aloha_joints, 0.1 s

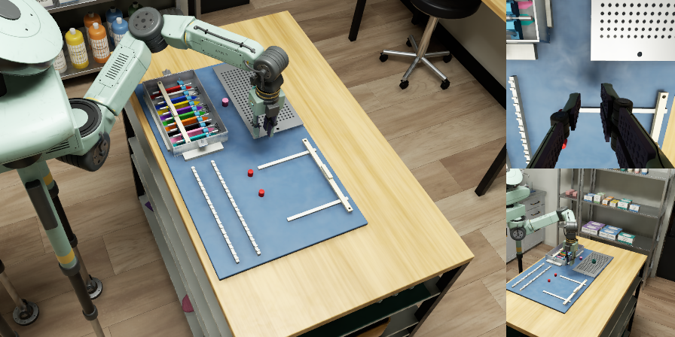R joints -45 111 81 99 -113 -96 33, 709 -67 111, -1 1 -100, 100 0 -1, 25. Torso joints 618. Base. Camera 186 -983 1289, 30 54 -79, 91 -41 6
[-0.782, 1.941, 1.415, 1.721, -1.966, -1.673, 0.584, 0.21, 0.618, 0.000, 0.000, 0.000]

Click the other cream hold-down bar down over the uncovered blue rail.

[-0.617, 1.934, 1.474, 1.553, -1.932, -1.673, 0.599, 0.21, 0.617, 0.000, 0.000, 0.000]
